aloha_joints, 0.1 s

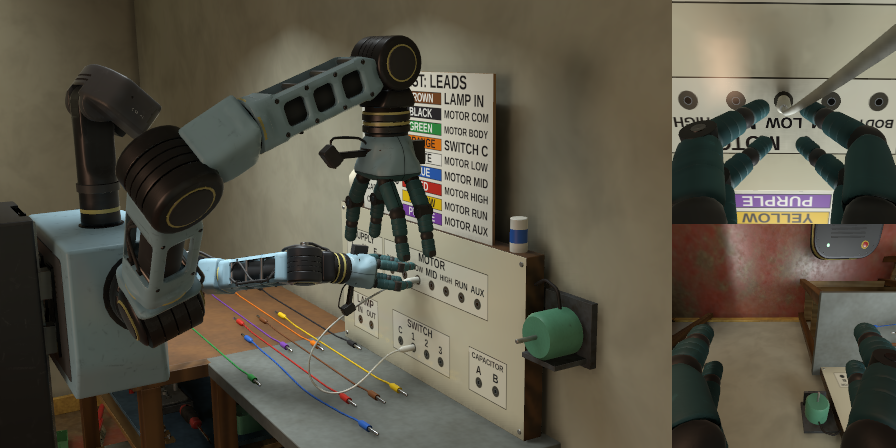R joints 18 136 4 93 -42 108 95, 320 -420 443, 0 0 -100, 0 100 0, 112, tips 19 -66 131, 19 66 131, -19 66 131, -19 -66 131. L joints 56 29 -64 103 -8 -68 -20, 657 88 234, 98 -1 -21, 1 100 0, 23, tips 18 20 131, 19 -20 131, -19 -19 131, -19 19 131. Torso joints 684. Base. Camera -242 -1355 691, 45 87 -20, 88 -47 -3
[0.985, 0.511, -1.118, 1.805, -0.139, -1.191, -0.344, 0.21, 0.018, 0.020, 0.131, 0.019, -0.020, 0.131, -0.019, -0.019, 0.131, -0.019, 0.019, 0.131, 0.316, 2.370, 0.067, 1.627, -0.740, 1.892, 1.663, 1.00, 0.019, -0.066, 0.131, 0.019, 0.066, 0.131, -0.019, 0.066, 0.131, -0.019, -0.066, 0.131, 0.684, 0.000, 0.000, 0.000]

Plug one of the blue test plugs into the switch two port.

[0.980, 0.518, -1.118, 1.824, -0.141, -1.202, -0.343, 0.20, 0.018, 0.020, 0.131, 0.019, -0.019, 0.131, -0.019, -0.020, 0.131, -0.019, 0.019, 0.131, 0.317, 2.370, 0.067, 1.627, -0.740, 1.892, 1.663, 1.00, 0.019, -0.066, 0.131, 0.019, 0.066, 0.131, -0.019, 0.066, 0.131, -0.019, -0.066, 0.131, 0.684, 0.000, 0.000, 0.000]
